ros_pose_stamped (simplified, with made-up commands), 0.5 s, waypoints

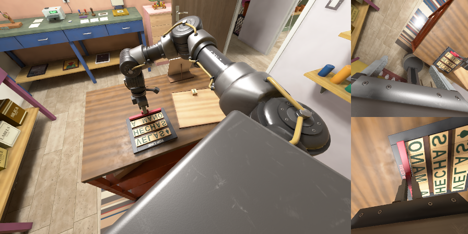R 557 -246 939, 0 0 -100, -94 35 0, 11. L 584 238 1314, 1 0 -100, 0 -100 0, 110. Base. Head -43 53. Camera 88 -51 1490, 45 -41 -79, -68 -73 -1
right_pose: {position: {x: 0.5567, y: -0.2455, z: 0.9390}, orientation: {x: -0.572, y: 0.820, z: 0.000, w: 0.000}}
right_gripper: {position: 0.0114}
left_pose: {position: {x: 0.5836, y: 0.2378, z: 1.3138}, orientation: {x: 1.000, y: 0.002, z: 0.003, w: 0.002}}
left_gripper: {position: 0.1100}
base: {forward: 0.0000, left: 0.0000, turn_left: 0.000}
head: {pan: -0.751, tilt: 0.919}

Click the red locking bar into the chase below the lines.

right_pose: {position: {x: 0.5570, y: -0.2447, z: 0.9349}, orientation: {x: -0.572, y: 0.820, z: 0.000, w: 0.001}}
right_gripper: {position: 0.0004}
left_pose: {position: {x: 0.5835, y: 0.2377, z: 1.3140}, orientation: {x: 1.000, y: 0.002, z: 0.003, w: 0.002}}
base: {forward: 0.0000, left: -0.0003, turn_left: 0.000}
